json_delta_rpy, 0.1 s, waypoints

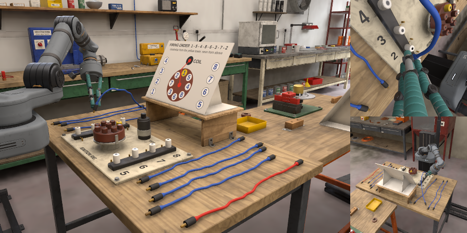R 433 249 130, -21 -57 -79, 27 -81 52, 20. Base. Camera -46 -970 446, 58 76 -29, 79 -61 -1

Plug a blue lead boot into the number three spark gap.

{"arm": {"position": {"x": 30.5, "y": -32.5, "z": 7.2}, "rotation": {"roll": -9.0, "pitch": -17.8, "yaw": -8.5}, "grip": 0.00}}
